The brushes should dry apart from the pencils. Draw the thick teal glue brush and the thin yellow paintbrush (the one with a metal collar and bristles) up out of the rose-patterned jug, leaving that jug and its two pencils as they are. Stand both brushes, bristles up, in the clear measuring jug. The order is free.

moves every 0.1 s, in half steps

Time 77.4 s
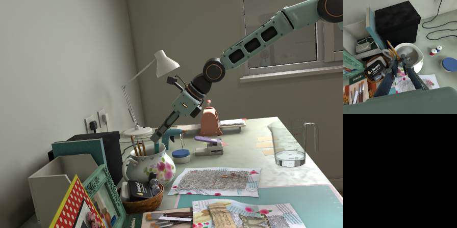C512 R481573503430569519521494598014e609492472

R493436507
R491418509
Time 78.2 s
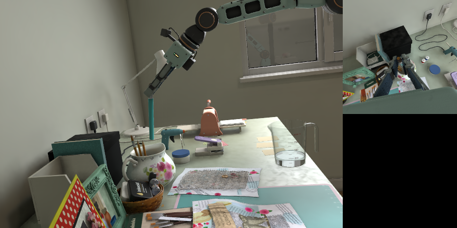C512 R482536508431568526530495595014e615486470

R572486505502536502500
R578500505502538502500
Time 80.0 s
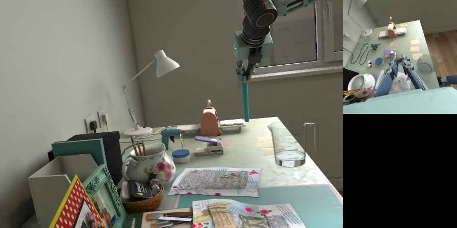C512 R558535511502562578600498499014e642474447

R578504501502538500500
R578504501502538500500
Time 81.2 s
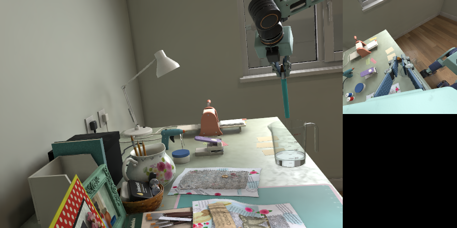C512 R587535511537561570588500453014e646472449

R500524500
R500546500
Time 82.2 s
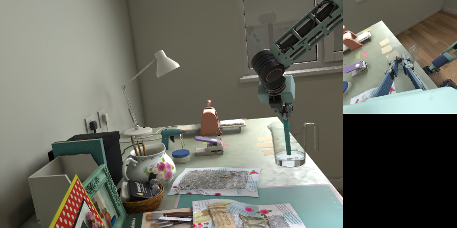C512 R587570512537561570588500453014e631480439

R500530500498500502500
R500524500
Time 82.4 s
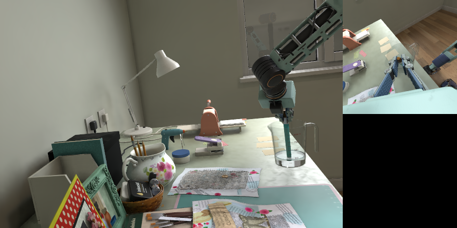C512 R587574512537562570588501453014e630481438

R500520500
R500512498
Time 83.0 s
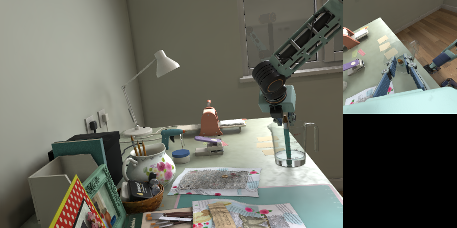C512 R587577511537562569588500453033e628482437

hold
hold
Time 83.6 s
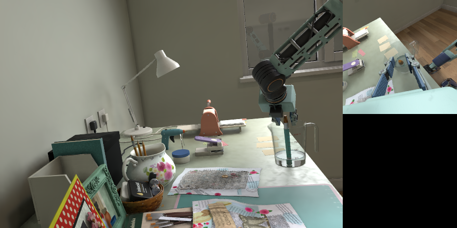C512 R587575511537562569588500453038e629482437

R492448485
R486432478500498500500
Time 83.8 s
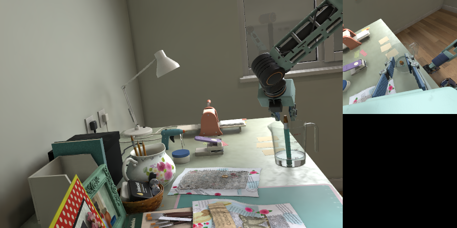C512 R586570510536562569588501453035e632480438

R469430476500492498500
R448438478500484496500
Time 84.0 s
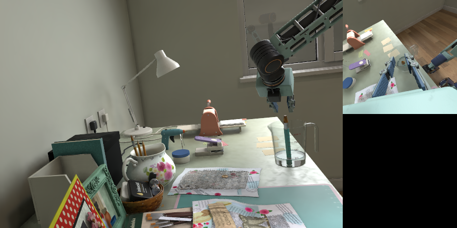C512 R583562507534562570590501456035e635478440

R425464483498474496500
R409484487499466494500
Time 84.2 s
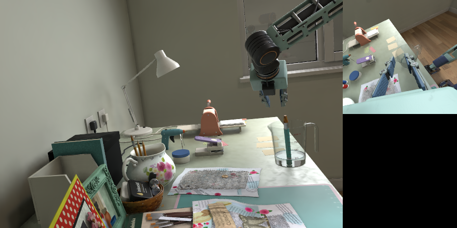C512 R575557505529563573593499464035e634479439

R402494492501464494497
R402496492500462496500
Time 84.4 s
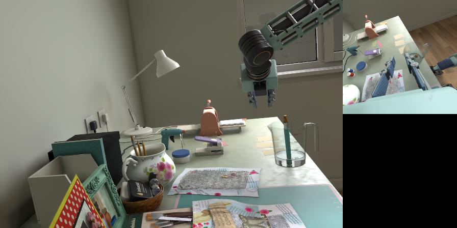C512 R564557504521562576597496477034e631481438

R404496491498462496500
R402498490498462496500
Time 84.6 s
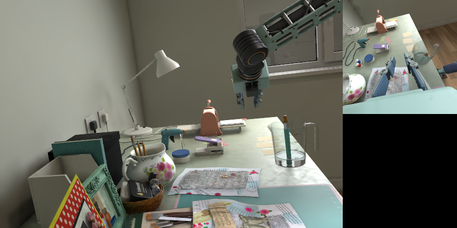C512 R554556503511562577599494491032e628483437

R404498491498462496500
R404496491498460496500
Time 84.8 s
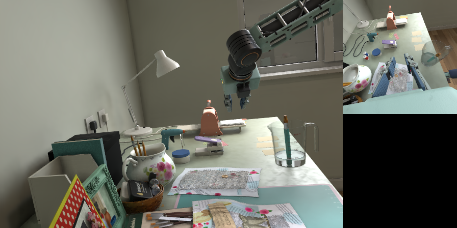C512 R543556502501563578600492505032e625484437

R404494491498460496500
R404496491498462496497
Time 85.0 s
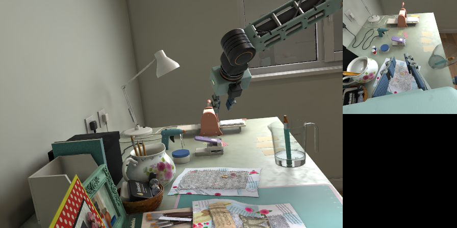C512 R533556501492563577598490519032e622486438

R402496490498462496500
R402496490498462498500
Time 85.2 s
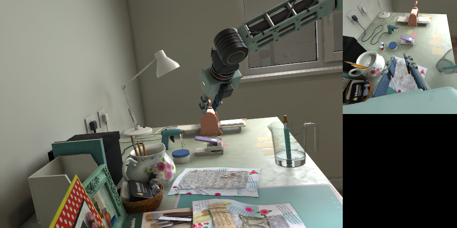C512 R522555500483564575594488532029e619488439

R402496490498460498500
R404496491498460496500
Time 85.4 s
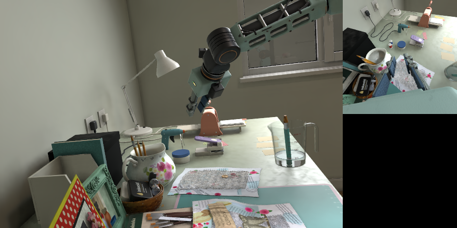C512 R511555499473565571588486546029e615490441

R403496488498462496500
R405496489498462496500
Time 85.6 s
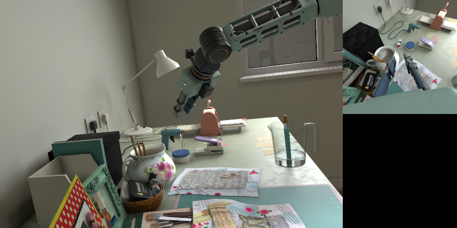C512 R501555498465566566580485557029e611492444

R402496490498460498500
R404496491496462498500
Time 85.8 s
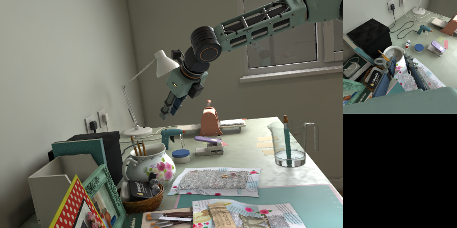C512 R490554497457567560571484569029e607495447

R406498491497462496500
R408502493498464496500
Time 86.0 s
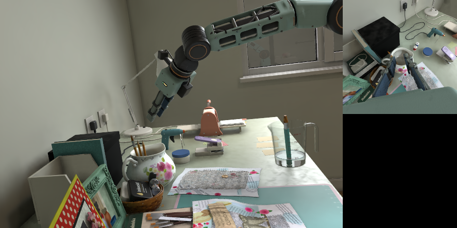C512 R480554495451569553561483578029e602500452

R416510496498468498500
R434520498498474500500
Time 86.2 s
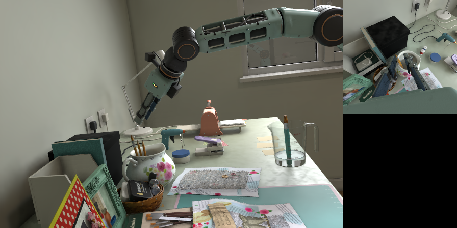C512 R471555495447571547551482584029e596506457

R457524505500484502500
R481526508
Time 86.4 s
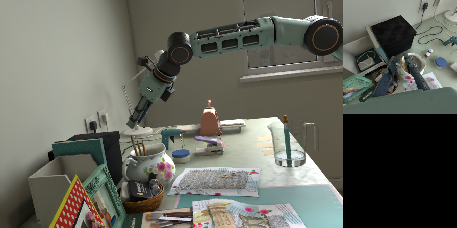C512 R466558496444571543545483587029e593511460

R494516503
hold
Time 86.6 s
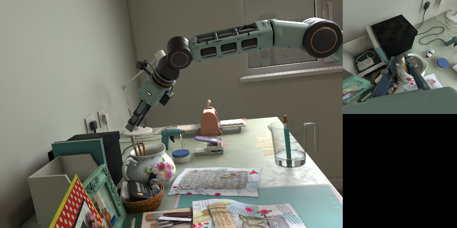C512 R465560496443570543545483588029e592511460

hold
R500500500
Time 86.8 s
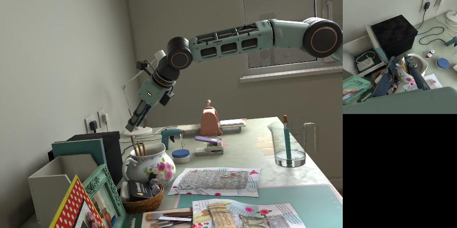C512 R465560496443570543545483588029e592511460

R500502502
R498510504500502500500
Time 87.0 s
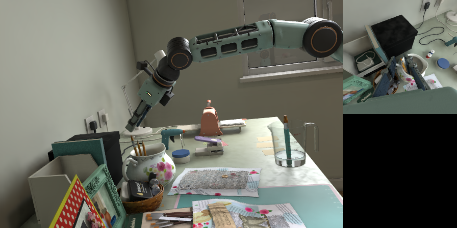C512 R465560496443570543545483588029e592511460

R493522505
R487536510502504502500
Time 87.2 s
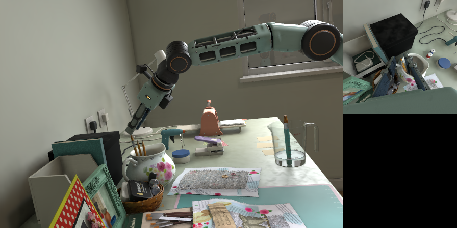C512 R464563497443570544546483587029e591513460

R484544514502506504500
R486542512502506502500
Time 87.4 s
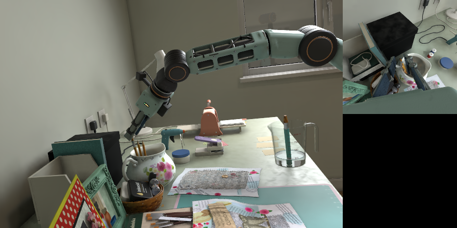C512 R462569499444569545548483586029e590516460

R489534511
R493526509
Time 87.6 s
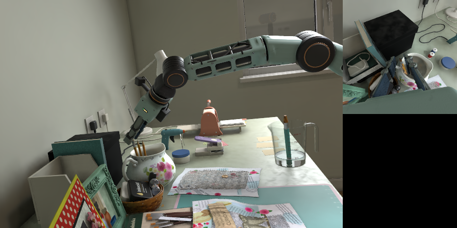C512 R461572500444569546549483585029e588519460

R495520507
R498510504
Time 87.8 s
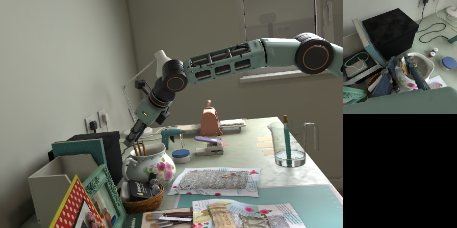C512 R461574500444569546549483585029e587521461

hold
hold
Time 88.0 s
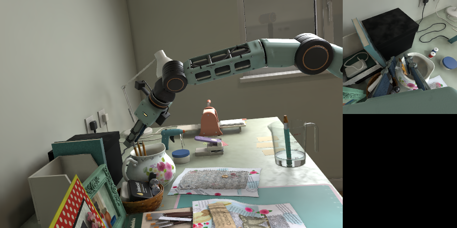C512 R461574501444569546549483585029e587521461

R500500500500500502471
hold
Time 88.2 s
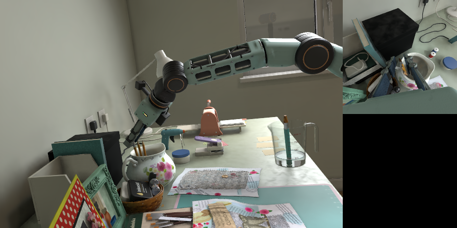C512 R461574501443568546549483585026e587520461

hold
hold
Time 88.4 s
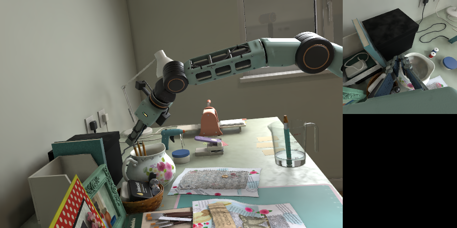C512 R461574501443568546549483585007e588520461

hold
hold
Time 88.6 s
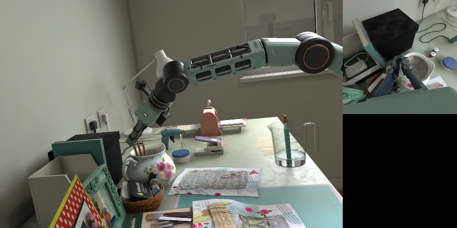C512 R461574501443568546549483585007e588520461

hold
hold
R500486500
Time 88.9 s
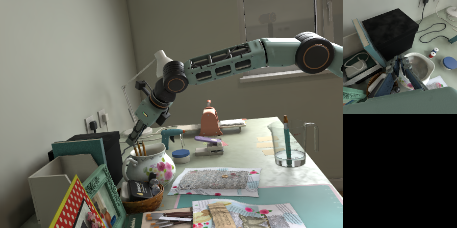C512 R461574501444568546549483585007e588520461

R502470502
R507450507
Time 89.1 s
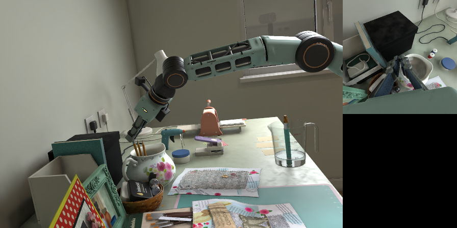C512 R461570501443568546549483585007e588519461

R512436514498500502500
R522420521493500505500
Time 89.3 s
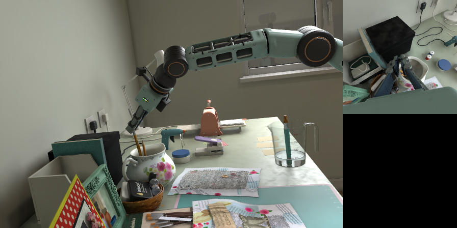C512 R463562503443568545550485585008e590516462

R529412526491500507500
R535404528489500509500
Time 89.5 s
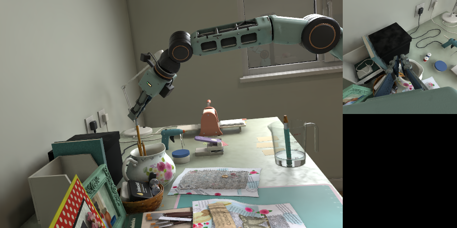C512 R466552505440568543550490586008e594509464

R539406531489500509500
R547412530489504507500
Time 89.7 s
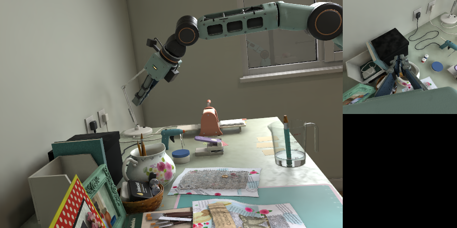C512 R471541509438567540551495586000e599502467

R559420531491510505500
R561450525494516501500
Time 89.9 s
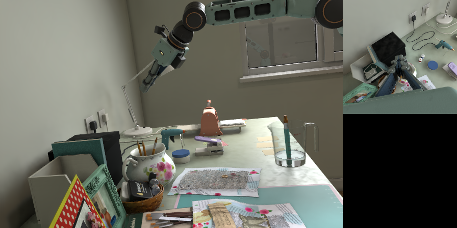C512 R477533512439567541554499584000e605495468

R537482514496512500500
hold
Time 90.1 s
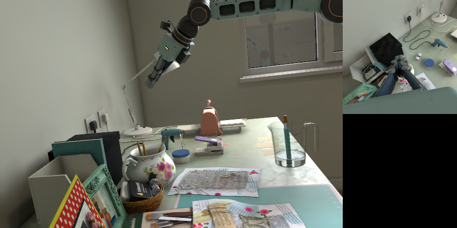C512 R480532513440568542557500582000e608492467

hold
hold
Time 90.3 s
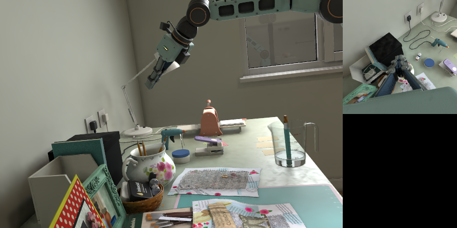C512 R480532513440568542557500582000e608492467

R502502500500500500510
R506510497500498502509
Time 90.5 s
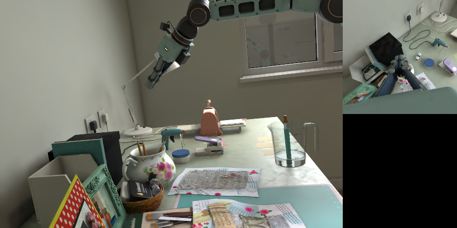C512 R480533513440568542557500582004e608492467

R513520493500494504514
R526538487500488504500
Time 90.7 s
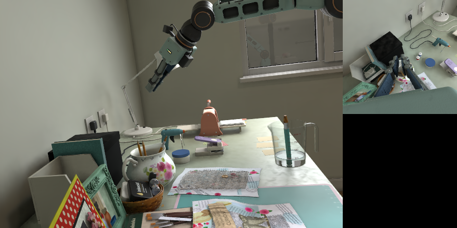C512 R482536512438567540555501584014e611490467

R537556480499482506511
R545572475499478510500
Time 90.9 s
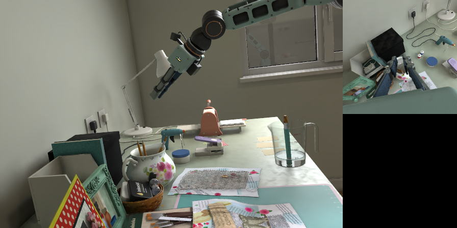C512 R487543510433565535548502588021e617485466

R549578474499476510508
R551582474499476508500
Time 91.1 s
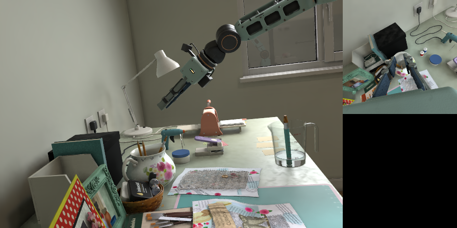C512 R492551507427562529540504592028e623481467

R545578477499476508500
R528574481499480506500
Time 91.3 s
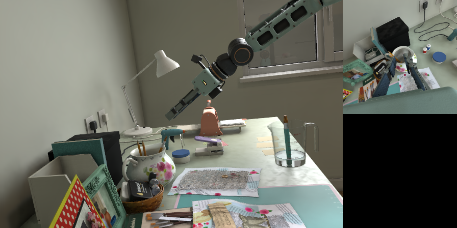C512 R497560504423560522532505595028e627479469

R509560489500488504500
R495546493498494502500
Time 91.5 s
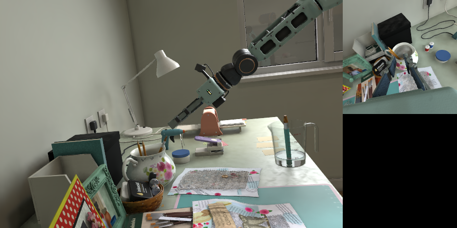C512 R497566503421559519528506596028e626479471

R488526501
R491514505
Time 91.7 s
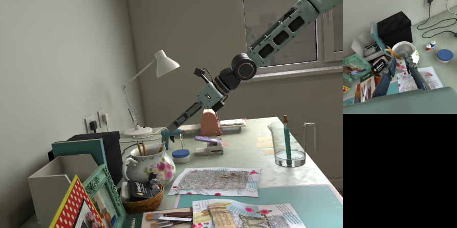C512 R496568503421559519528507596028e624481472

R496504500
hold
